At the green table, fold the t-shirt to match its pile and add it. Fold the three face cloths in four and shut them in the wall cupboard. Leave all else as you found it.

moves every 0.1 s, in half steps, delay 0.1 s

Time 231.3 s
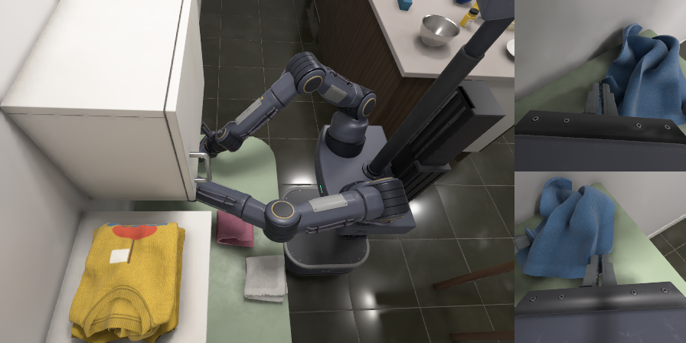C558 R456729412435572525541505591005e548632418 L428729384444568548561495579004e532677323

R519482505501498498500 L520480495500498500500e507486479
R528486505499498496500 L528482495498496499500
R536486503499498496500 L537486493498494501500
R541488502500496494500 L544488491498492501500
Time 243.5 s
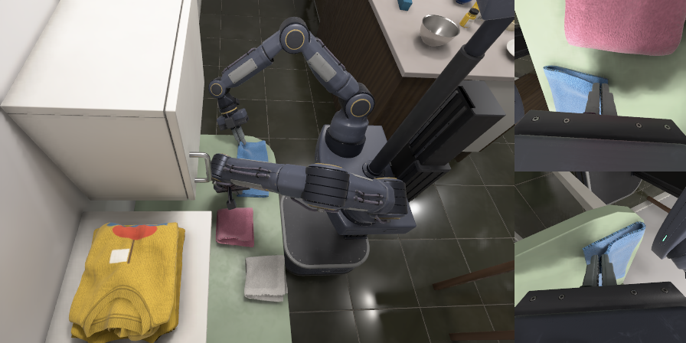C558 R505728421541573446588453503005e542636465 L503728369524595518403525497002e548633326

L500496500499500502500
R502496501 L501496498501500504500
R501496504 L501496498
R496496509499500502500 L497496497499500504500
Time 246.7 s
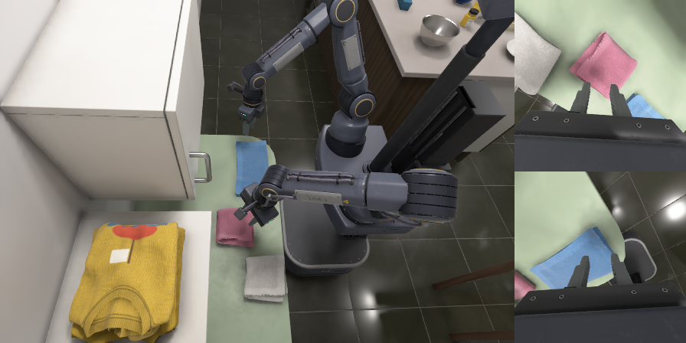C558 R511711426495599487540514590038e572610465 L511704333476597499447488584035e591609311

R514494493506472518500 L517490467488524505500
R514496493506472518500 L517488467488524505500
R515496491505470520504 L517488467488524505504
R515494491505470520500 L517488467488524507500
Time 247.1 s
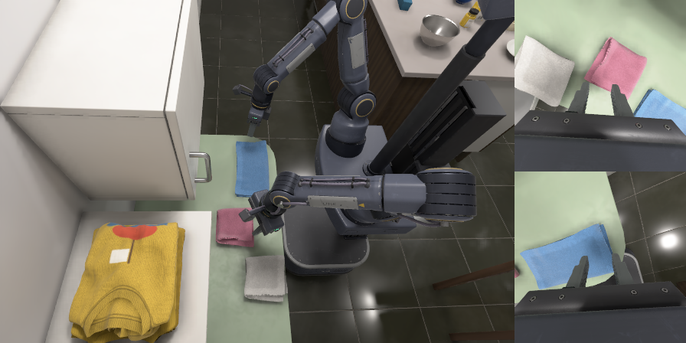C558 R513710424483598489517514597042e578607466 L514702326471596495464494593039e598607311

R514494493503472519500 L516488469488524505500
R512496495503480513500 L512490476491518504500
R507496498502488509500 L507494487495510503500
L503498495
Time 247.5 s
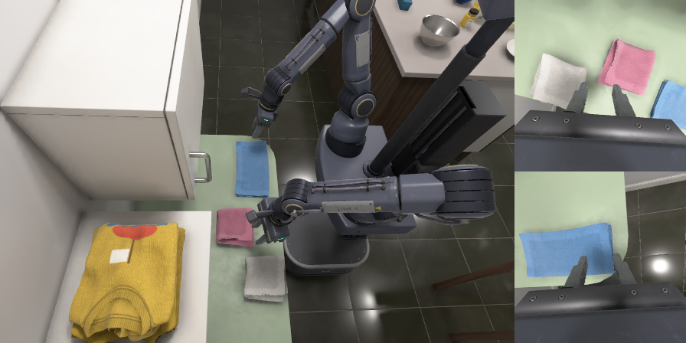C558 R516710423474596488498512599042e582606467 L517700320467594493479500598039e603606312

hold
R502500501500500500500
L502498501
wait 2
R502510501
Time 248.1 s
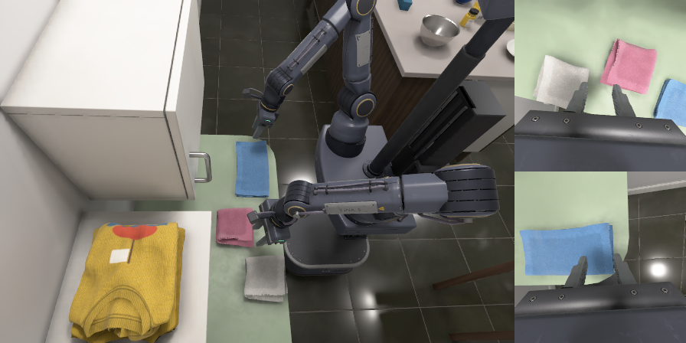C558 R516710423473595487496512599042e582606467 L517700320466594493479500598039e604606312

R499522502
R497536503501500498500
R497548505
R497552505
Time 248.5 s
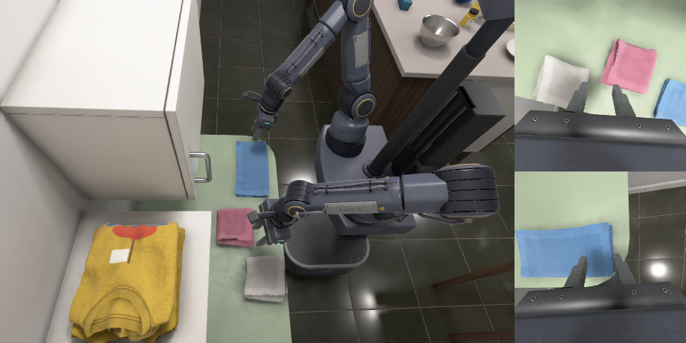C558 R515716423474596488496512599042e576608465 L517700320466594493479500598039e604606312

R499550504
R499540504499500498500
R499528502
R499520502500500500500
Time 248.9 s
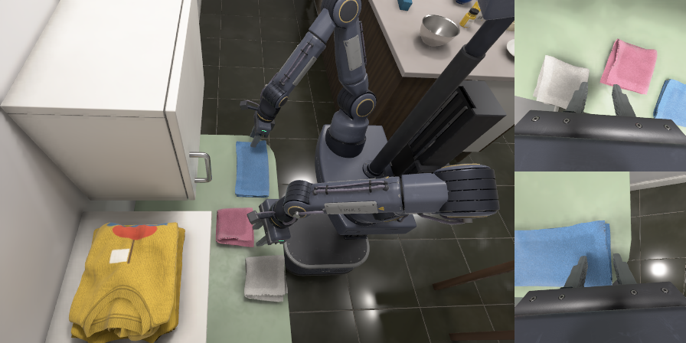C558 R514726424475596487497512599042e569610463 L517700320466594493479500598039e604606312

R502516501
R502514501e488508499
R502514501
R502510501
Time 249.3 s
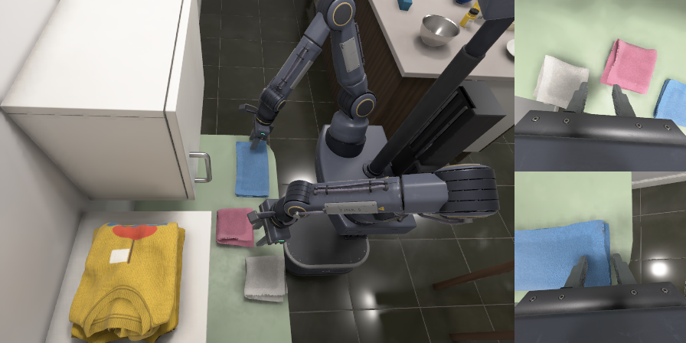C558 R514730424475596487497512599042e567612461 L517700320466594493479500598039e604606312

R502506501
hold
hold
R502502501500500500493
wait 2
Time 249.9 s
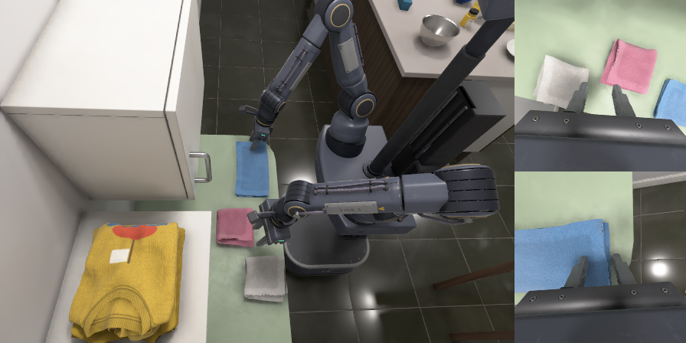C558 R514731424475596487497512599042e566612461 L517700320466594493479500598039e604606312

hold
hold
R501502502
R502502501500500500492
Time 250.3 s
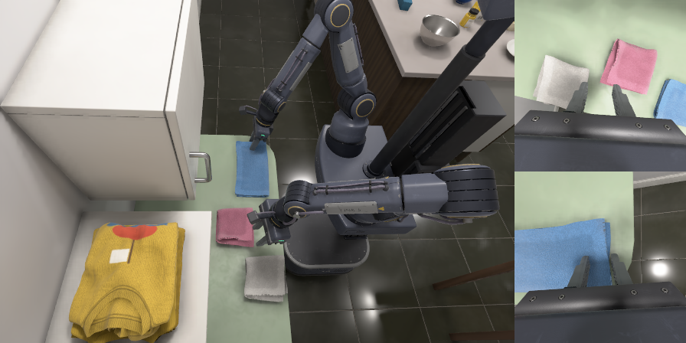C558 R514731424475596487496512599035e566612461 L517700320466594493479500598039e604606312

R501502498
R501502496502500501493
R502500492
R503502495500500500493
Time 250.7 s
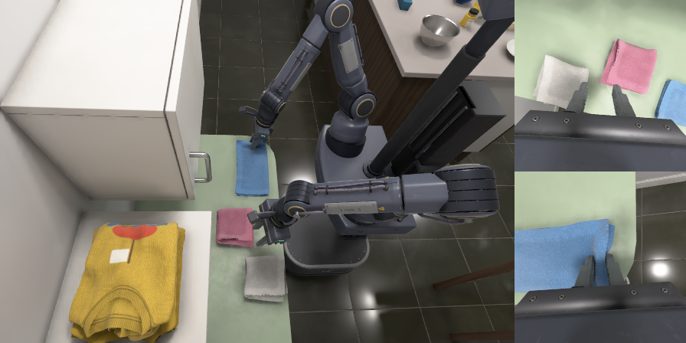C558 R514731422474596487496512599020e566612460 L517700320466594493479500598039e604606312

R502502492
R502502492501500498493
R502502492502500499493
R502502492502500501494
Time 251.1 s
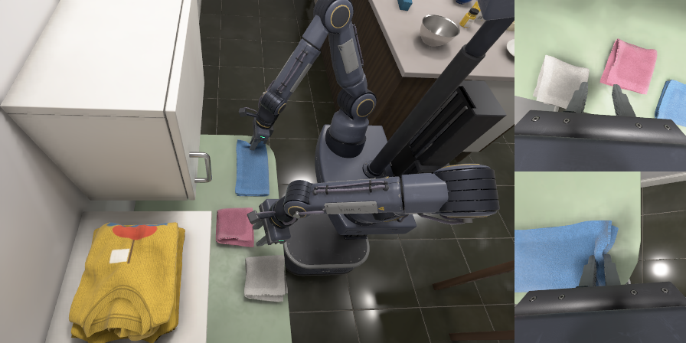C558 R514730421475596487496512599012e566612459 L517700320466594493479500598039e604606312

R502502492500500500494
R502502492500500500495
R503502495500500500495
R503502497500500500495
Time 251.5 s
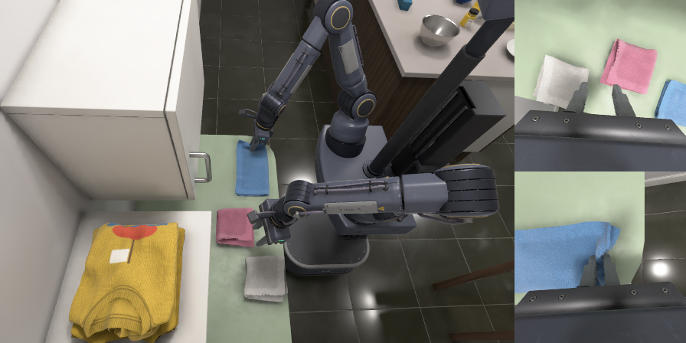C558 R514730419475596487497512599011e565612458 L517700320466594493479500598039e604606312

hold
hold
R502490499504500501500 L503498495500502500500
R503478497508500500500 L505498489
R503464490512500501500 L507498481499502502500
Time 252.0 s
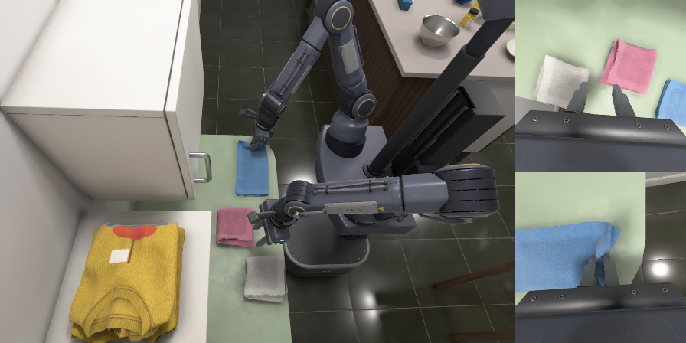C558 R514729419474596489497510599010e567611457 L517700319466594493480500598039e604606312

R502454486514500502500 L508498477499504502500
R501450482515500500500 L510498478499506502500
R502454478515500500500 L508498477499506502500
R501458471515500500500 L508500477499504502500
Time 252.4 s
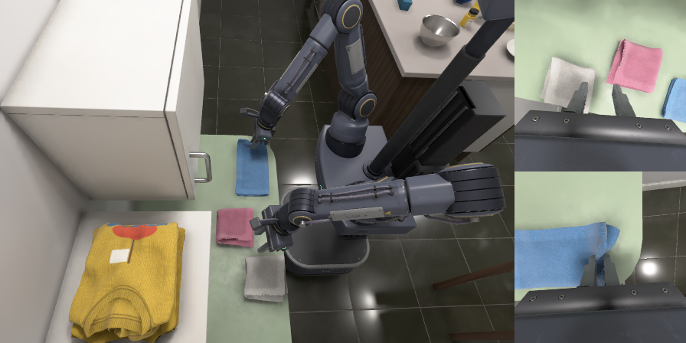C558 R514720415475597499496500600010e571608453 L518700314465593494483500599039e607606312

R502460468514500502500 L508500477499504502500
R503466466514500502500 L507498479499504502500
R502470461514500502500 L507498479499504502500
R501476457515500500500 L507498479499504502500
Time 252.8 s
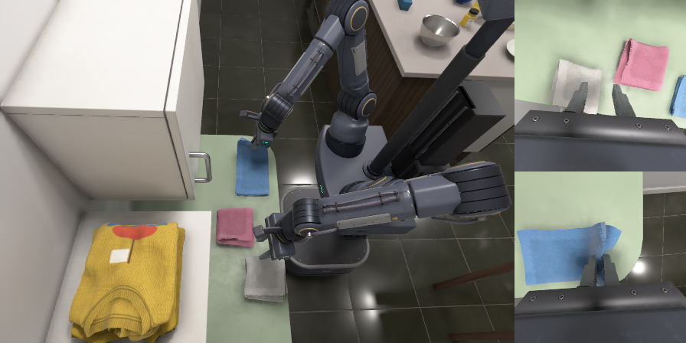C558 R515712408474596509496490599010e572607447 L520700309464593495486500599039e609605313

R501478455515500500500 L510498478499504502500
R504484453514500502500 L510498478499504502500
R504488452514500502500 L507498479499504502500
R502494451516500502500 L507498479499504502500
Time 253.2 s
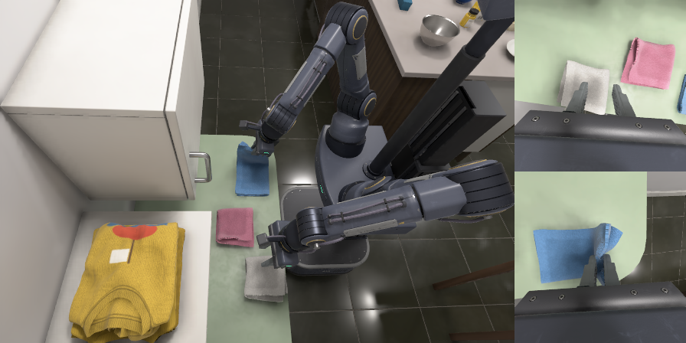C558 R515708398474594519496479598010e570609436 L521700304462593496489500599039e610605314

R502500453516500502500 L508498477499504502500
R501506455514500502500 L508498477499504502500
R501512455515500500500 L510498478499506502500
R503520457516500500500 L510500476499506502500
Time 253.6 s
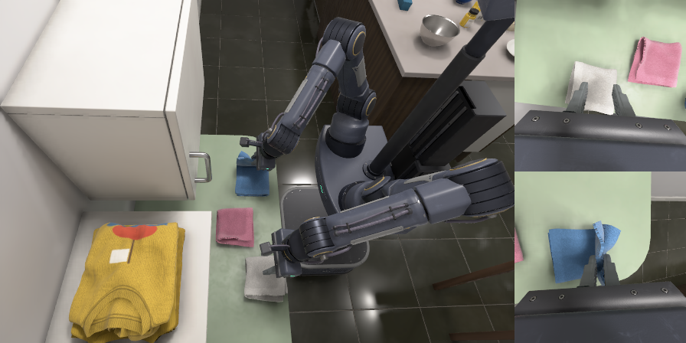C558 R515708387473591530497468595010e567614423 L522700299461592497493500600039e611605314

R504528462516500502500 L508498477499504502500
R502534468516498502500 L506498483499504502500
R500538475514498502500 L505498489
R501542482514500502500e482542450 L503498495
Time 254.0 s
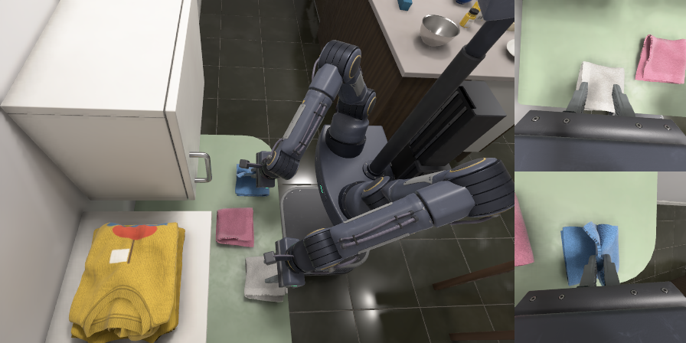C558 R515715379473587541496456590011e565621409 L524700294460591499496500600039e611605314

R501544488516500500500
R502532494512500501500
R503518497506500502500
R502506501502500501500
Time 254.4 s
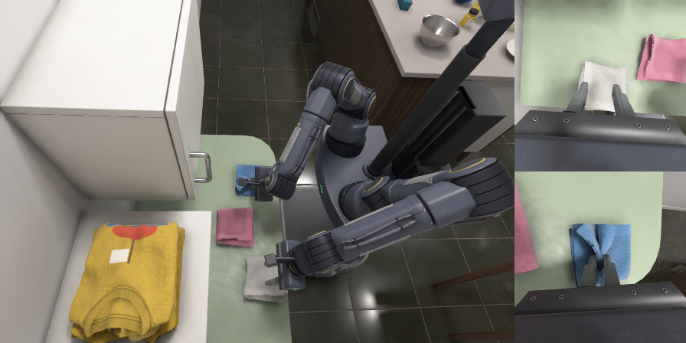C558 R515723376472582550497447585011e562628402 L524700294460591499496500600039e611605314

R501502502
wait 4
R501498502
L503498503
hold
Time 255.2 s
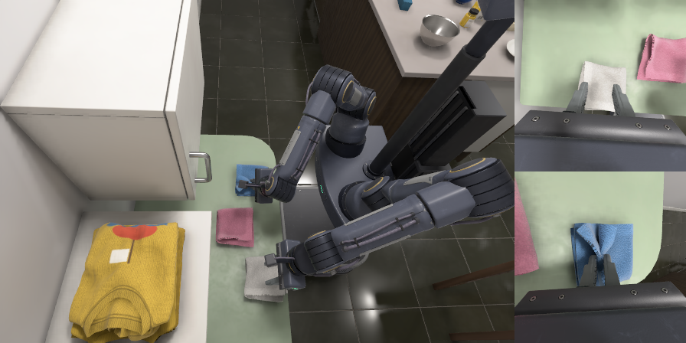C558 R515724376472582550497447585011e562629402 L524700294460591499496500600039e611605314

R501498502 L501496502
hold
R501498502500500500510 L501498502
R502500501498500499505
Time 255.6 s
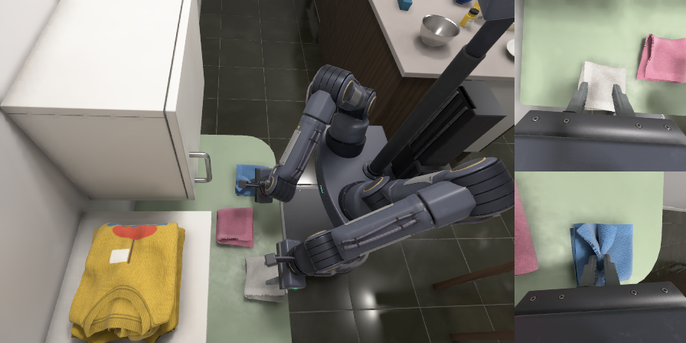C558 R515724376472582550497447585011e562628402 L524700294460591499496500600039e612605314

R502502499496500499513
R503502497496500501500
R502502494496500501505
R502502494494500500500
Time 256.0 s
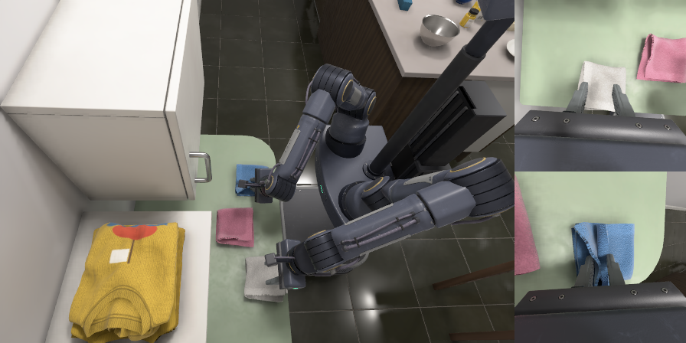C558 R515724375472583548497449586016e562628402 L524700294460591499496500600039e612605314

R503502495492500500500
R505500495490500499500
R506500493490500499500
R504500491490500499500
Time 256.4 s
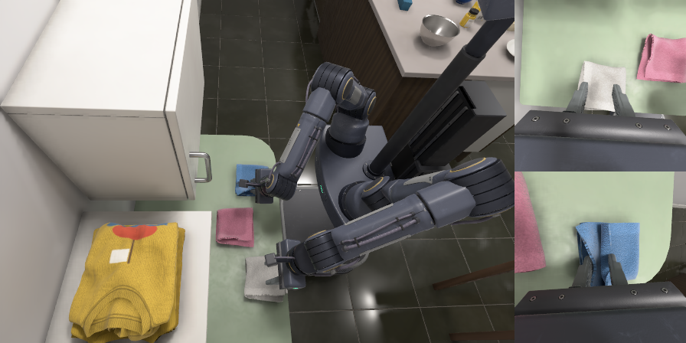C558 R515725374472586543497455589026e562627404 L524700294460591499496500600039e612605314

R505502487488500499500
R507502481484500500500
R508502475480500499500
R508500471478500498500
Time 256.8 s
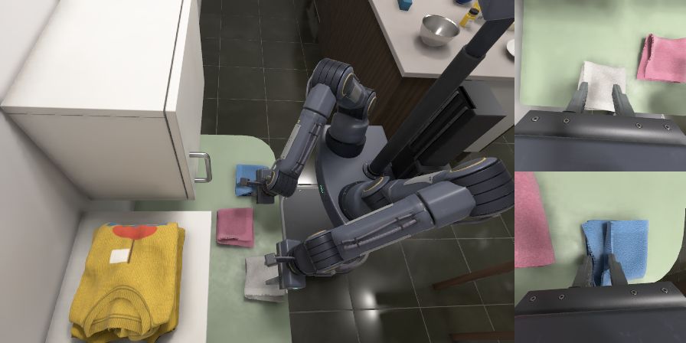C558 R517725370473590533496464593026e562625407 L524700294460591499496500600039e612605314

R508496469478500498500
R511482474477500500500
R508468484479500501503
R506456493483500502500
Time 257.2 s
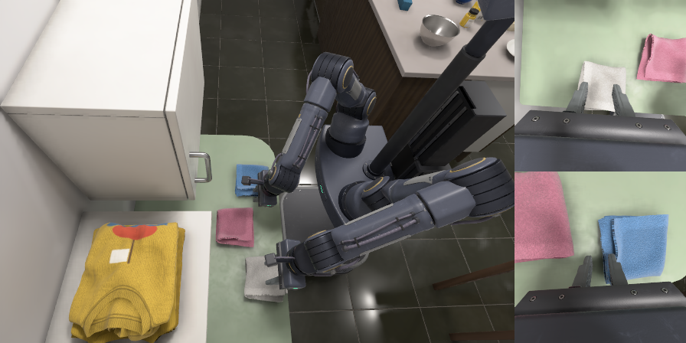C558 R518723364473595518496480598026e562621412 L524700294460591499496500600039e612605314

R504448501484500504508
R501444511485498511500
R501442521485498517508
R500442525487500519500
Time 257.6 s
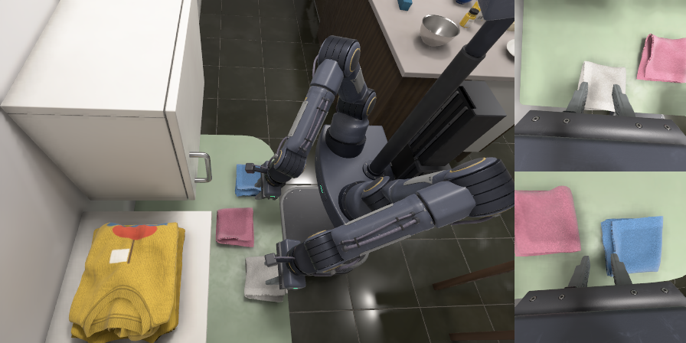C558 R518712364468594507496492600038e568613421 L524700294460591499496500600039e611605314

R500446523487500517500
R500462516491498512500
R499476512496500507500
R500490506499500504500
